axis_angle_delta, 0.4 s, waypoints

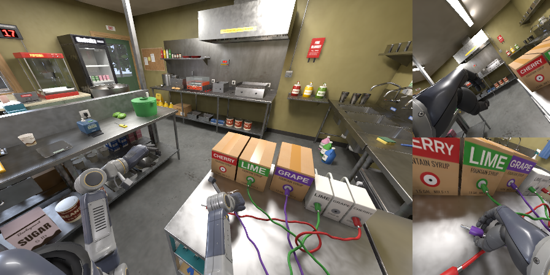R 569 64 20, 28 21 -94, 69 -72 5, 22, tips 15 28 124, 24 65 125, 6 65 125, -10 40 66, -22 39 59. L 505 409 257, 70 -11 -70, -70 10 -71, 29, tips 15 -25 125, 24 -69 126, 7 -69 125, -10 -40 66, -22 -39 59. Base. Camera 119 33 639, 82 29 -49, 33 -94 0

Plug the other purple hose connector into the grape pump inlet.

right position: 0.0 0.1 -0.1; gripper: 0.2; thumb: 0.1 0.1 0.0; index: 0.0 -0.3 0.0; middle: 0.0 -0.4 0.0; ring: 0.0 0.0 0.0; little: 0.0 0.0 0.0
left position: 0.0 0.0 0.0; rotation: 0.63 -0.78 0.05 0.1; gripper: 3.0; thumb: -0.1 0.0 0.0; index: 0.0 -0.1 0.0; ring: 0.0 0.0 0.0; little: 0.0 0.0 0.0
base: 0.0 0.0 0.0
